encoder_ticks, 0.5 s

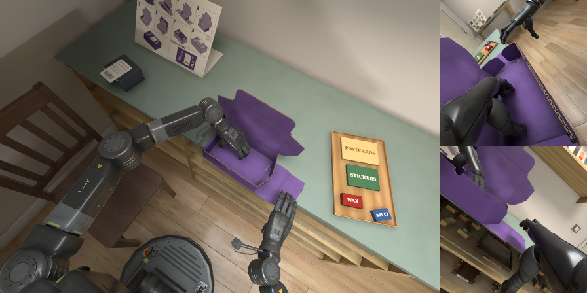R joints 41 58 -51 129 -4 -58 71, 528 -210 801, 55 6 -83, 83 8 55, 96, tips 15 -36 107, 21 130 107, 4 131 108, -13 130 105, -30 123 86. L joints 93 15 -80 47 112 -71 -62, 640 42 817, 1 -1 -100, -4 100 -1, 78, tips 15 0 124, 21 -93 125, 4 -93 125, -13 -94 122, -28 -94 108. Torso joints 172. Base. Camera 319 -62 1602, 37 18 -91, 54 -84 5
2511,2711,1467,3517,2001,1386,2854,96,15,-36,107,21,130,107,4,131,108,-13,130,105,-30,123,86,3110,2219,1139,2581,3320,1238,1344,78,15,0,124,21,-93,125,4,-93,125,-13,-94,122,-28,-94,108,172,0,0,2048

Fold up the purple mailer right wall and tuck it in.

2250,2595,1471,3435,1364,1434,3141,96,15,-37,106,21,130,107,4,131,108,-13,131,104,-30,125,84,3106,2212,1129,2572,3313,1235,1344,85,16,2,125,21,-94,126,2,-105,126,-13,-94,122,-28,-95,107,170,0,0,2048
